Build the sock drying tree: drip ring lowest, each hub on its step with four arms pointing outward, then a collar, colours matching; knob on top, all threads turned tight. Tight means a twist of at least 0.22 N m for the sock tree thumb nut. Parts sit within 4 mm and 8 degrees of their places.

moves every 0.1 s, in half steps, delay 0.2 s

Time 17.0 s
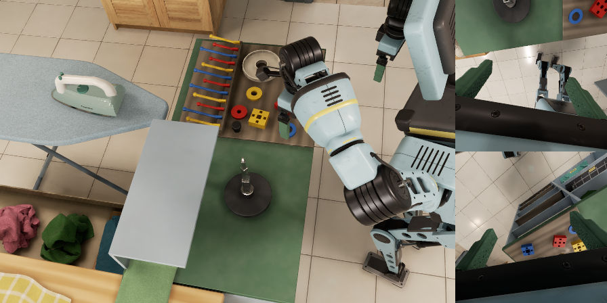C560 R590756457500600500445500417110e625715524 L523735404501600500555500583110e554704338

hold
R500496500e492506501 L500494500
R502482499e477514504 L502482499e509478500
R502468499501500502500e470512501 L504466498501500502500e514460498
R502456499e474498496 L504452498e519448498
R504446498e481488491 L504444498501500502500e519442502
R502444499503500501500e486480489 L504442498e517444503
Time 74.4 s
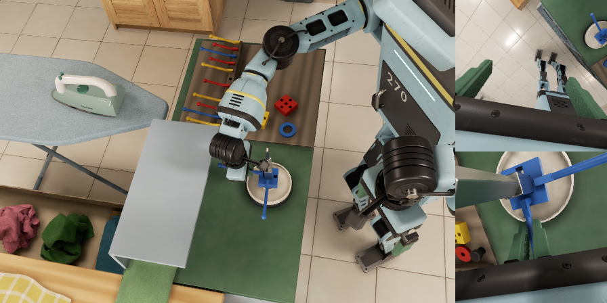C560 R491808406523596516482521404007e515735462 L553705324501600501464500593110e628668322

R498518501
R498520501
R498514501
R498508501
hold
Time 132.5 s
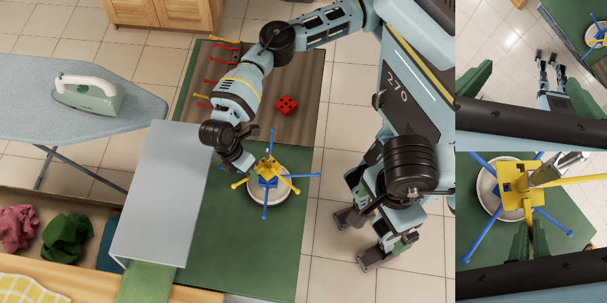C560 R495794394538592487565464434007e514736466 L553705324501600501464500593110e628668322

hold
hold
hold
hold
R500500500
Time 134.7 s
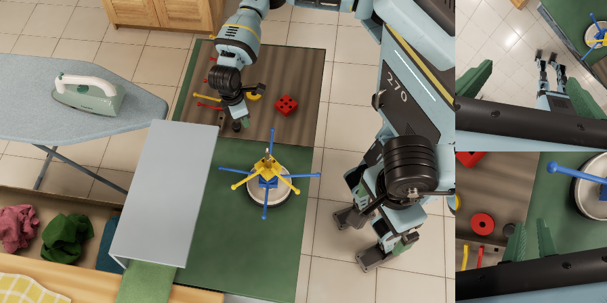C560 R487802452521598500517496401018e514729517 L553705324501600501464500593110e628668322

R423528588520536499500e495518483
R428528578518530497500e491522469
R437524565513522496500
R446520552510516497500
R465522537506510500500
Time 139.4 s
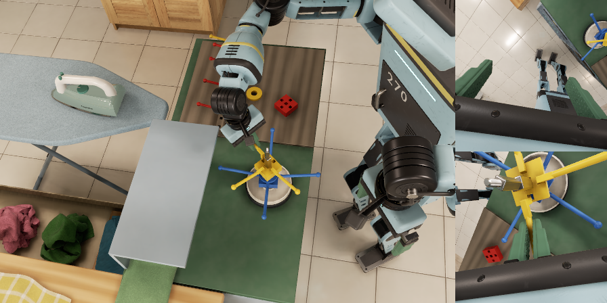C560 R497787415526596495419519444007e511720488 L553705324501600501464500593110e628668322

hold
R499506502502500499500
R499512502
R500516500
R500516500
hold
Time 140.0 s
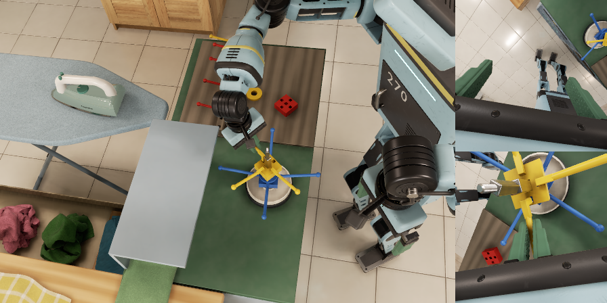C560 R497789415527596496419520444007e511722488 L553705324501600501464500593110e628668322

hold
R500500500
hold
R500502500
R499510502
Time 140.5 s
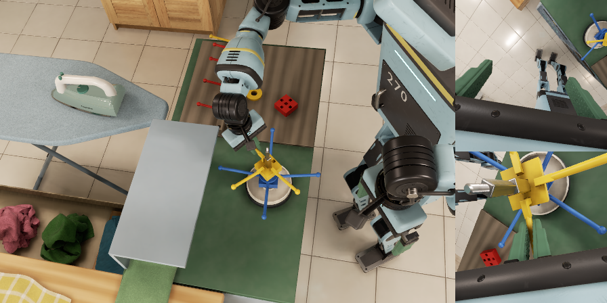C560 R497791415527596496419520444007e511723488 L553705324501600501464500593110e628668322

R499516502
R499518502
R498514501
R498508501
hold
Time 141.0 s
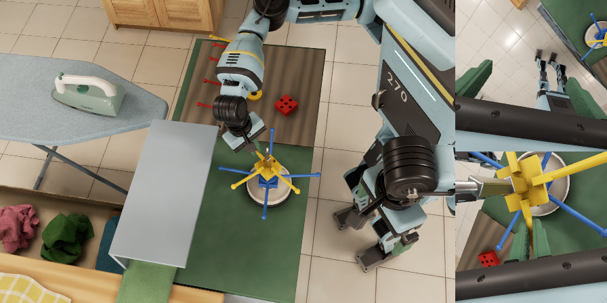C560 R497794415527596495420520444007e511725488 L553705324501600501464500593110e628668322

hold
R499502502501500502515
R498500501e500490500
R500498500500500500500
hold
hold
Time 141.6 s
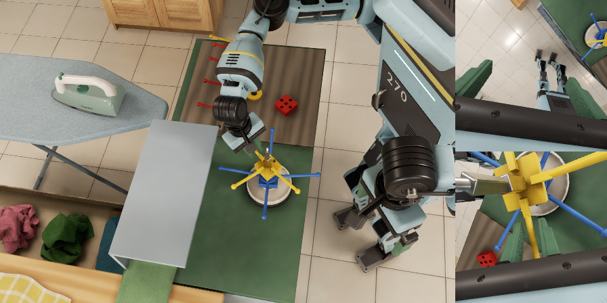C560 R497794415527596495419520444022e510724488 L553705324501600501464500593110e628668322

hold
hold
hold
R494478502
R489456505
R492440517500498500500
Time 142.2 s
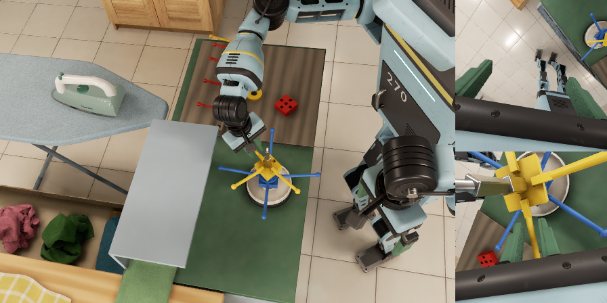C560 R497793415527596495420520444022e510724488 L553705324501600501464500593110e628668322

R500440537500494500500
R509468578500488500500
R516502612499486498496e510492603
R521524627499484498500e517502614
R521528629499482498500e525510611
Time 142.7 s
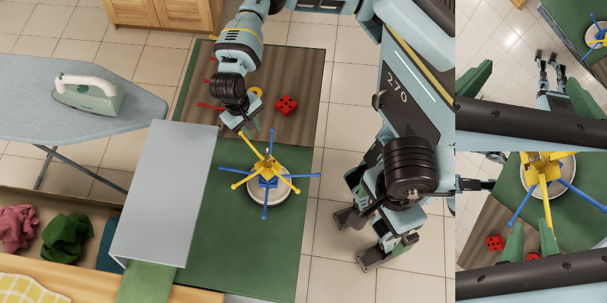C560 R497782431527596497424520438020e512718503 L553705324501600501464499593110e628668322

R519530628499482498500e532516607
R514530627500480500500e538518601
R509532628502478499500e543520594
R503534630501478498500e547520587
R494532628499478498500e548522576
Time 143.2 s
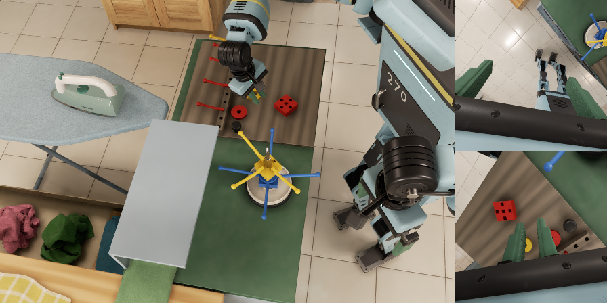C560 R501790466528596501437519425018e521722533 L553705324501600501464499593110e628668322

R485532627500478500500e550522567
R476532625502478499500e544520554
R468534623502478499500e536518542
R459534621501478498500e527516530
R450530620500480500500e517512518
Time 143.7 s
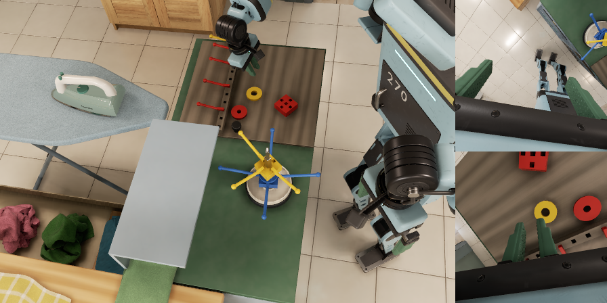C560 R496799501528596507454519413018e534727550 L553705324501600501464500593110e628668322

R445532617500480500500e508510508
R442530613500482500500e497510497
R442532607502484499500e486512487
R442526599501486502500e480510481
R451524586501488502500
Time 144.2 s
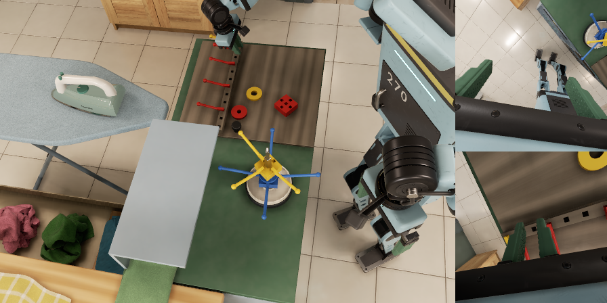C560 R483807530528596510468519407018e536730552 L553705324501600501464500593110e628668322

R460520571501490502500
R474524549
R485524529
R493516512
hold
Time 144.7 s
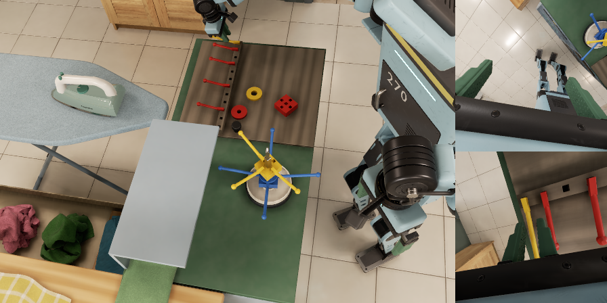C560 R473814549527596512476519405018e531734547 L553705324501600501464500593110e628668322

hold
hold
R503516503
R508534506502498499500
R510536506
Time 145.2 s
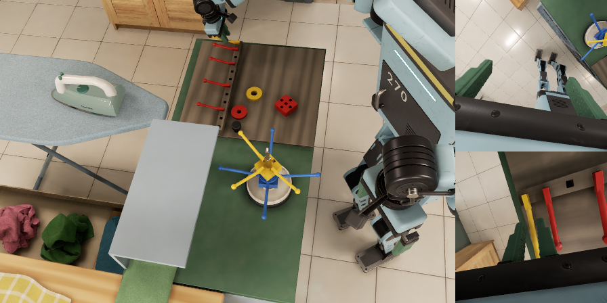C560 R473816550526596512476519405018e530736546 L553705324501600501464500593110e628668322

R507528504
R505516503
hold
hold
R500500500500500500482
